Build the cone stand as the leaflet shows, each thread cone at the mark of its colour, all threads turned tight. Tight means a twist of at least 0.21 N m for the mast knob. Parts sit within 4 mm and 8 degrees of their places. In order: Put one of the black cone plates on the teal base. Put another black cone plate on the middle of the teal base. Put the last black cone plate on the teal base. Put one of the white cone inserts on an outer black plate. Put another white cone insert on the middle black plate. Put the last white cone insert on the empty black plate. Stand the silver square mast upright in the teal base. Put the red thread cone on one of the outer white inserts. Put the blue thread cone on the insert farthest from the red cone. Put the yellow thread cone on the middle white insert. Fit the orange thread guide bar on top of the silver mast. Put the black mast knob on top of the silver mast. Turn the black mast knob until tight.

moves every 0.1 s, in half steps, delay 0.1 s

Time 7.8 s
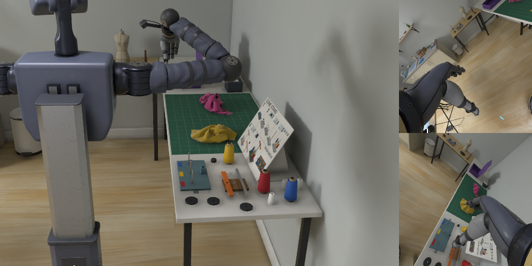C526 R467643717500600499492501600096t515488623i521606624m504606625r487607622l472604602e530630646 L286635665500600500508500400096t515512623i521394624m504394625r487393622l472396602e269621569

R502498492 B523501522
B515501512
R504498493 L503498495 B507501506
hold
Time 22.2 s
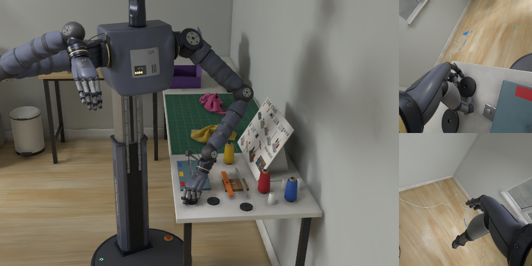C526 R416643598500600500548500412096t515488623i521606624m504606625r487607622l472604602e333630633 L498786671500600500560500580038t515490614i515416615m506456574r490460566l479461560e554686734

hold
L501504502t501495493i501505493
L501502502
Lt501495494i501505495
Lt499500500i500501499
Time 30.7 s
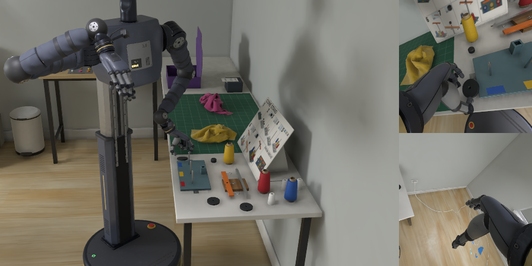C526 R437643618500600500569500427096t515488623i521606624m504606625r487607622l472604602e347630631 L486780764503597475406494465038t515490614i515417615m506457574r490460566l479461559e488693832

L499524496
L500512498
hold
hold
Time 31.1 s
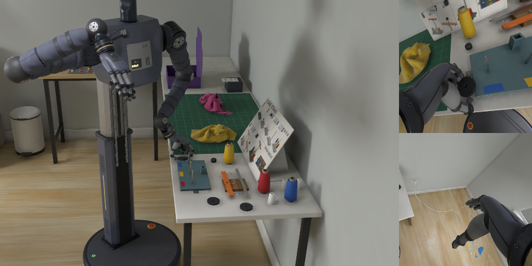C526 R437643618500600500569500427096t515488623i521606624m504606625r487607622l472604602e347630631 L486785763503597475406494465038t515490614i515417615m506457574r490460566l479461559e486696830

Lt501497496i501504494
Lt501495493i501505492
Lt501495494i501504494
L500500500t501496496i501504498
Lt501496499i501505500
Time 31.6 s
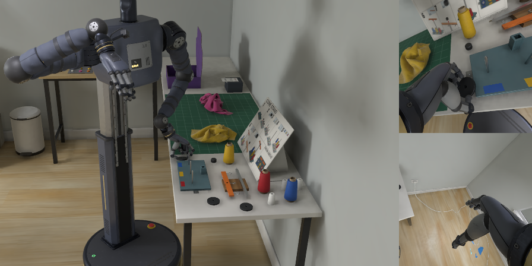C526 R437643618500600500569500427096t515488623i521606624m504606625r487607622l472604602e347630631 L486785763503597475406494465031t516485608i516422608m506457574r490460566l479461559e486696830

Lt500495500i501506499m500500499r500500499l500500499
Lt500488498i501511497m500500497r500500497l500500498
Lt501483495i502515494l500500497
Lt502485495i502512496m500500497r500500497
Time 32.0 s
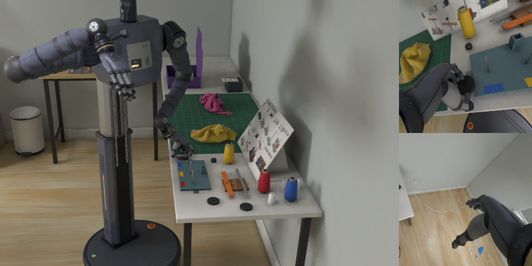C526 R437643618500600500569500427096t515488623i521606624m504606625r487607622l472604602e347630631 L486785763503597475406494465016t516475606i518433605m506456572r490460564l479461558e486696830

Lt500507502i499499504m500500503r500500502l500500502
Lt500506503i499499505r500500503
Li500501504
Lt500499501i500504501
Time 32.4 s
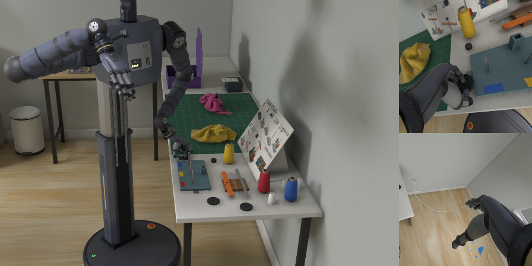C526 R437643618500600500569500427096t515488623i521606624m504606625r487607622l472604602e347630631 L486785763503597475406494465011t517473606i518437607m506457573r490460565l479461559e486696830

L500500500t500496500i500504500
Lt500496500i500505500
Lt500495500i500505500
Lt500496500i500505500
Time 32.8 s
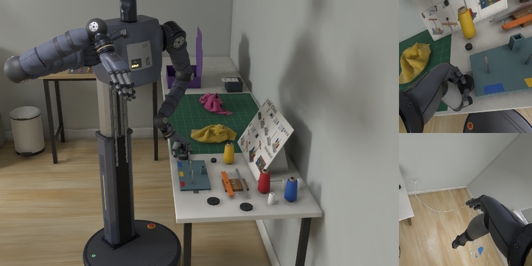C526 R437643618500600500569500427096t515488623i521606624m504606625r487607622l472604602e347630631 L486785763503597475406494465005t517470606i518442608m506457574r490460566l479461559e486695830

Lt500496500i500504500
Lt500496500i500504500
Lt500496500
L500496500t500496500i500502500
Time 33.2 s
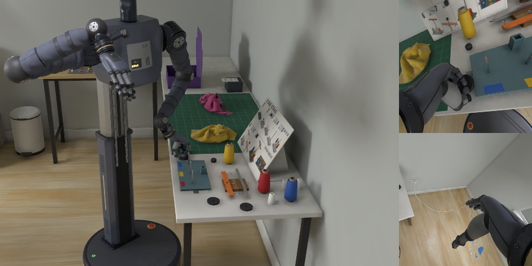C526 R437643618500600500569500427096t515488623i521606624m504606625r487607622l472604602e347630631 L486785763503597475406494465000t517465606i519447608m506457574r490460566l479461559e486695830

L499486504t500497500
L502474509t500496500
L505462512t500495500
L507460514t501495497i501506497m500500499r500500499
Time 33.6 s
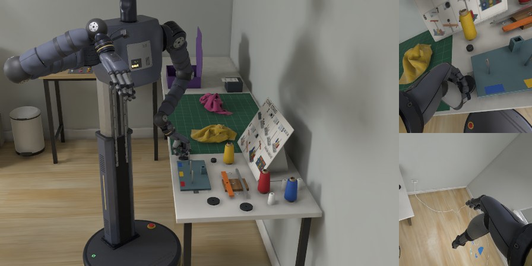C526 R437643618500600500569500427096t515488623i521606624m504606625r487607622l472604602e347630631 L486781764503597475406493465000t517461607i519448608m506457574r490460566l479461559e487694831

L507466512502500500500t501497497i501504497m500500497r500500497l501500497
L504476507t501498498i501503498m500500497
Lm500500497r500500497
L502498500t500498499i500502499m500500497r500499498l500499498
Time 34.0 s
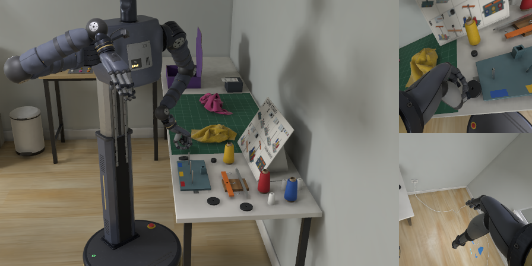C526 R437643618500600500569500427096t515488623i521606624m504606625r487607622l472604602e347630631 L487774767502597476406493465000t517460606i520449607m507457571r490460563l479461557e490690835

Lm500500497
L500500500i500501499r499499499
Lt500499499i500500501
Lt501504506i498492509m500500501
Lt500520516i496472518m500500502r500500501
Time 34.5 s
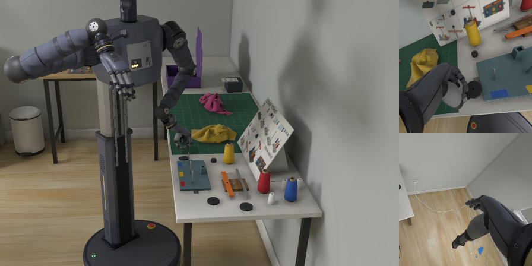C526 R437643618500600500569500427096t515488623i521606624m504606625r487607622l472604602e347630631 L487774767502597476406494465000t517460606i519449608m507456568r490459561l479460555e490690835

Lt500537518i495458516r500500502l500500502
Lt498542510i498458505m500500505r500499503l501501503
Lt499529501r500500502l500502503
Lt498515498i501489497r500500502l500501503
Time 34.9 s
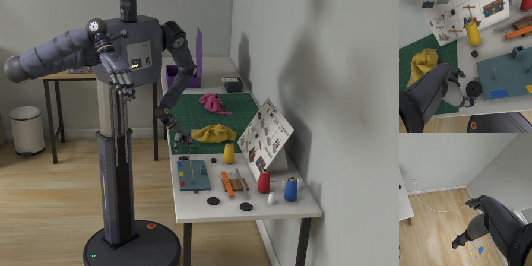C526 R437643618500600500569500427096t515488623i521606624m504606625r487607622l472604602e347630631 L487774767502597476406494465050t517496626i514405627m507457571r490459563l479460557e490690835

Lt499507498
Lr500500502
Lr500501501
L500502500t500490501i500507502
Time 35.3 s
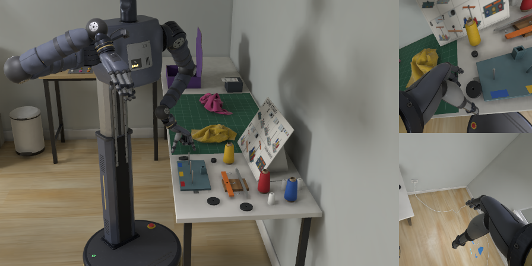C526 R437643618500600500569500427096t515488623i521606624m504606625r487607622l472604602e347630631 L487774767502597476406494465071t515512623i515394624m507457574r490459565l478461560e490690835

L500508498t500483502i500512502
L500514498t500485501i500511501
L500516498t499489500i500511500
L500516498t499496500i500509500
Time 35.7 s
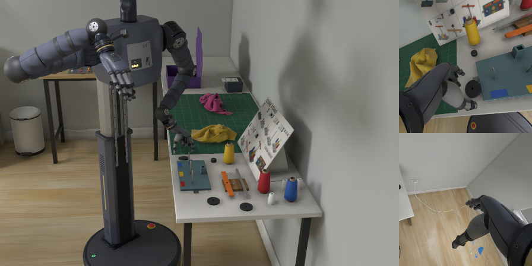C526 R437643618500600500569500427096t515488623i521606624m504606625r487607622l472604602e347630631 L487775766502597475406494465051t516497625i515406626m507457574r490460566l478461560e489690835

L500516498t500497500i500504500e502508490
L500516498t500497500
L501518496t501489499i501508500m500500499r500500499l501500498
L501516496t500499500i500503500m499500500r500499500l501500500
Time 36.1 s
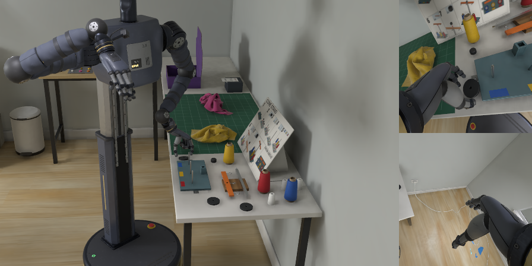C526 R437643618500600500569500427096t515488623i521606624m504606625r487607622l472604602e347630631 L487779766503597476406494465042t515492625i515413626m507457574r490460566l478461560e489692833

L501514496t500503500i499500500r500500501
L500512498i500497500m500500501r500500501l500500501
L500508498i500498500
L500504498
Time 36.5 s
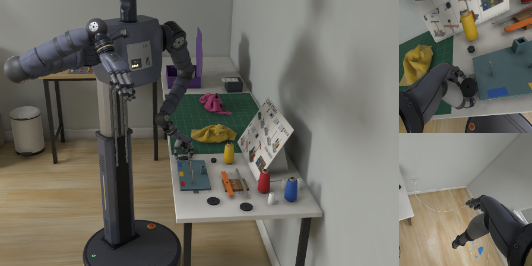C526 R437643618500600500569500427096t515488623i521606624m504606625r487607622l472604602e347630631 L488783765503597476406494465040t515491624i515416626m506457574r490460566l479461560e488694831

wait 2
Lt500498500i500502500
Lt500495500i500504500
hold
Lt500496500i500504500
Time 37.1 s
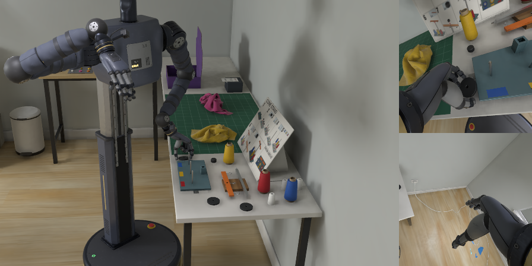C526 R437643618500600500569500427096t515488623i521606624m504606625r487607622l472604602e347630631 L488783765502597476406494465038t515489624i515417626m506457574r490460566l479461560e488694831

Lt500497500i500504500
Lt500501500i500501500
Lt501492499i501509499m500500499r500500499l500500499
Lt502480497i502519497m500500497r500500497l500500497
Lt502471494i503528494l501500497
Lm500500497r500500497l501499497
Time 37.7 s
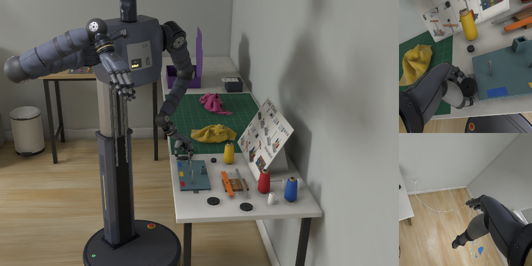C526 R437643618500600500569500427096t515488623i521606624m504606625r487607622l472604602e347630631 L488783765502597476406494465032t515486624i515421625m506456573r490460565l479461559e488694831

Lt502470493i503530493m500500497r500500497l501499497
Lm500500497r500500497
Lm500500497r500500497l500500498
hold
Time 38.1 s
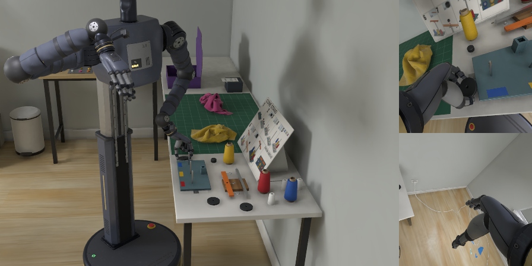C526 R437643618500600500569500427096t515488623i521606624m504606625r487607622l472604602e347630631 L488783765502597476406494465031t515485624i516421625m506456569r490460561l479460555e488694831

Lm500500497r500499497l500500498
Lt502472493i502528493m500500497l500499498
L499488504t502474494i502526494m500500497
L498474508t502476495i502524495m500499498r500499499l500499499
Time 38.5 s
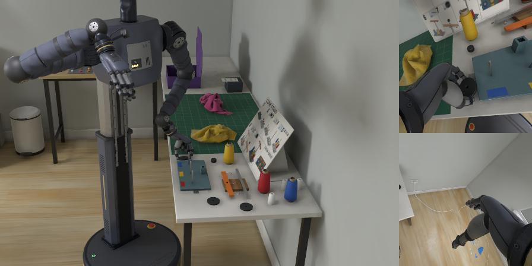C526 R437643618500600500569500427096t515488623i521606624m504606625r487607622l472604602e347630631 L488783765502597476406494465031t515485624i515421625m506456565r490459558l479460552e488694831

L499454512t502477496i503523496m500499498l500499499
L500434516t502478496i503522496r499499499e520470526
L500418516502506499500t501479496r499499499e530462528
L500410515504514499500i502521496e532458527
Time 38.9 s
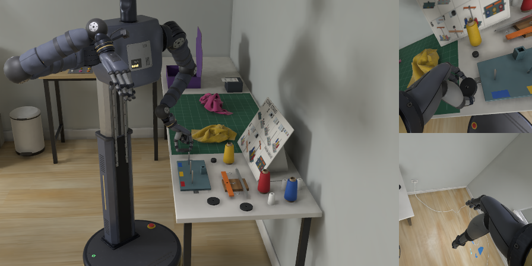C526 R437643618500600500569500427096t515488623i521606624m504606625r487607622l472604602e347630631 L487771768502597476406494466032t515485624i515421625m506455563r490458557l478458551e490689836

L501430502507528498500r500499499e535464517
L505460487510542494500t501480496e537480501
L511482474512548495500t501480497
L510496468514550495500
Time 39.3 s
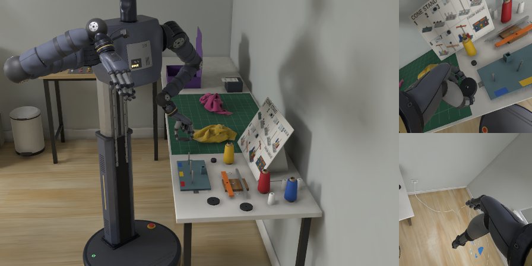C526 R437643618500600500569500427096t515488623i521606624m504606625r487607622l472604602e347630631 L488758767500598482401498489032t515485624i515421625m506455563r490457556l478458551e498682839

L514502452512550495500
L520504437512548495500
L519506433511546497500i502519497
L519506435511544497500
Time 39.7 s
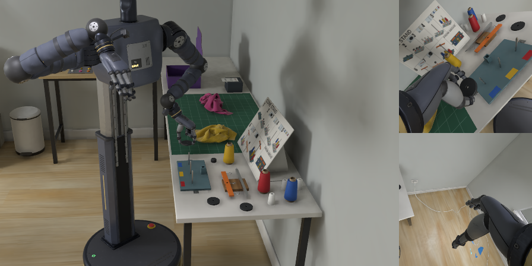C526 R437643618500600500569500427096t515488623i521606624m504606625r487607622l472604602e347630631 L492758756499600492404501527032t515486624i515421625m506455563r490457556l478458551e505684835

L514512454509536496500
L506518477505524497500e518506480
L502514492502512500500
hold
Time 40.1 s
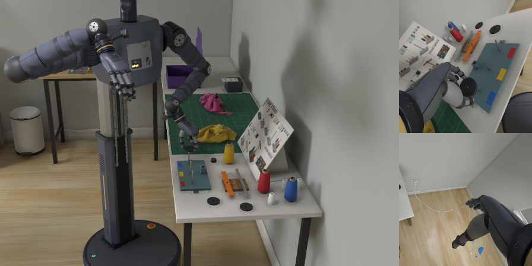C526 R437643618500600500569500427096t515488623i521606624m504606625r487607622l472604602e347630631 L494761748500600498413501549032t515485624i516421625m506455563r490457556l478458551e509687828

hold
hold
L499510498
L499520496
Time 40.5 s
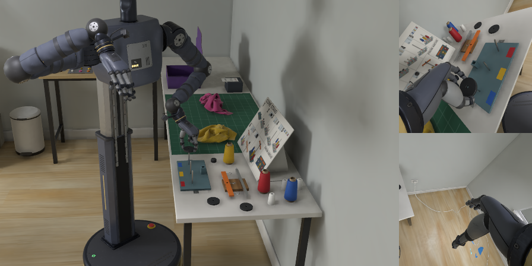C526 R437643618500600500569500427096t515488623i521606624m504606625r487607622l472604602e347630631 L494762748500600498413500549032t515485624i516421625m506455563r490457556l478458551e510686828

L499522496
L500526500
L500536500
L500548500
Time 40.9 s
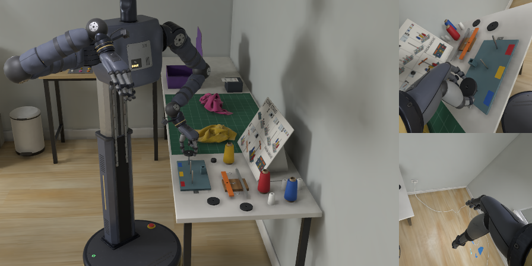C526 R437643618500600500569500427096t515488623i521606624m504606625r487607622l472604602e347630631 L494769747500600498413500549032t515485624i516421626m506455563r490457556l478458551e508689826

L500552500
L500550500
L500538500
L498526500
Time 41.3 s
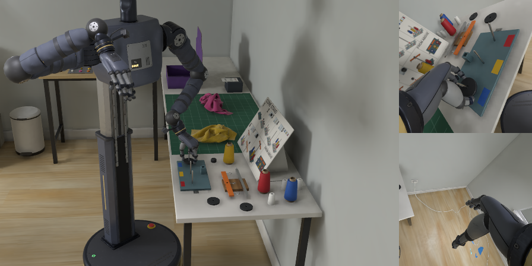C526 R437643618500600500569500427096t515488623i521606624m504606625r487607622l472604602e347630631 L494780747499600498413500549032t515485624i516421626m506455562r490457556l478458551e505693824

L500512500
L500504500e505502495
hold
hold
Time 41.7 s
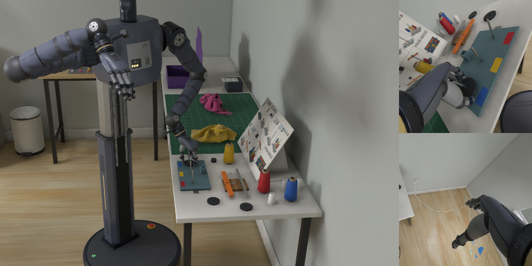C526 R437643618500600500569500427096t515488623i521606624m504606625r487607622l472604602e347630631 L494781747500600498413501549032t515485624i516421625m506455562r490457556l478458551e505693824

Lt502485498i501515498
Lt501495500i500505500
Lt500501500i500499500
Lt500502500i500498500
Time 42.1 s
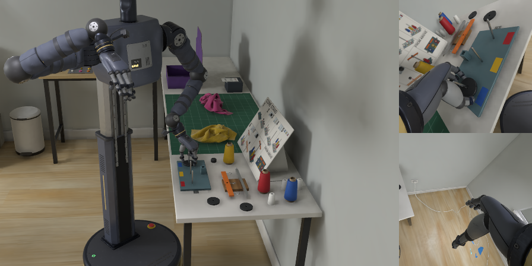C526 R437643618500600500569500427096t515488623i521606624m504606625r487607622l472604602e347630631 L494781747500600498413501549034t515487625i515420626m506455562r490457556l478458551e505693824

Lt500503500i500497500
Lt500504500i500496500
L500504500502500499500t500507500i500492500m500501505r500500503l501502502
Lt500507500i500492500r500501504l501502505
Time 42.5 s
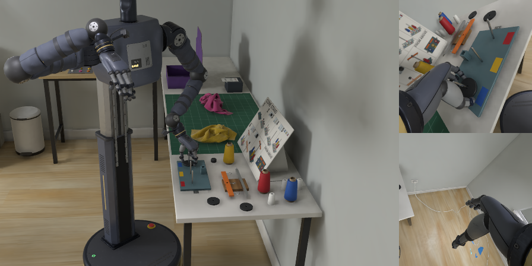C526 R437643618500600500569500427096t515488623i521606624m504606625r487607622l472604602e347630631 L494781747500600498413501549037t515489624i515418625m506455563r490457556l478458551e505693824

Lt500507500i500493500m500501510r500502507l501502505
Li499500500m500500508r500501504l500501502
Lt500505500i499502500m500500507r500499503l500500502
Lt500495500i500506500m500499503r500501503l500500503
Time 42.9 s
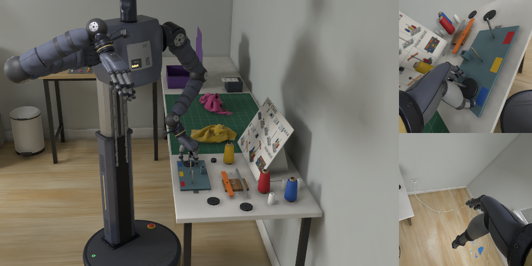C526 R437643618500600500569500427096t515488623i521606624m504606625r487607622l472604602e347630631 L494781747500600498413501549045t515494624i515411625m506457573r490459562l479461556e505693823

Lt501485499i501513500m500500498r500501500l500500501
L500500500t501478498i502519499r500500497l501499498
L500496500t501484499m500500497r500500497
L500482500t500489499i500509499m500500497r500500497l501499498
